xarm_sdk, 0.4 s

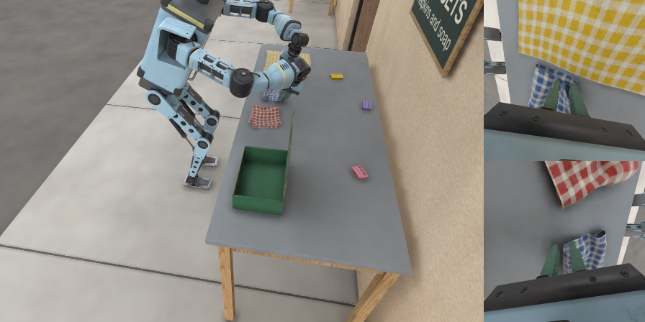R 546 -159 28, -34 15 -93, -94 -3 34, 20. L 533 96 26, -34 -6 -94, 94 -3 -34, 20. Base. Camera 554 -1558 973, -11 69 -71, 99 15 0
right.set_servo_cartesian([546.3, -158.5, 27.5, 159.9, 8.5, -91.4])
right.set_gripper_position(155)
left.set_servo_cartesian([533.5, 95.5, 25.6, -160.0, 3.9, 89.7])
left.set_gripper_position(154)
base.move(0.0, 0.0, 0.0)

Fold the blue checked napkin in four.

right.set_servo_cartesian([549.6, -160.0, 38.8, 159.9, 8.5, -91.4])
right.set_gripper_position(209)
left.set_servo_cartesian([537.2, 96.3, 37.7, -160.0, 3.9, 89.7])
left.set_gripper_position(208)
base.move(0.0, -0.1, 0.0)
